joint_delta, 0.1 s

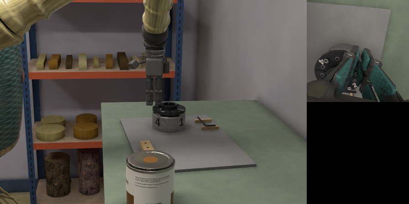R joints 124 8 53 110 117 53 94, 611 117 96, 0 0 -100, 22 97 0, 8. Torso joints 776. Base. Camera 300 -1291 517, 21 94 -29, 98 -21 2

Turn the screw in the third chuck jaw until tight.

R513485485495521484607492 B500500500
